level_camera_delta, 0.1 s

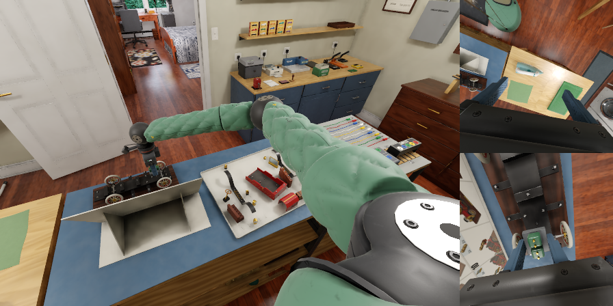R -348 685 654, 1 100 0, -41 1 91, 42. L -763 134 -104, 0 100 0, -83 0 -56, 110. Base. Head -34 41. Camera 789, 1 66 75, 100 -1 0

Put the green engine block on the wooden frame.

R488521501500496501488 L501500500 B500500500
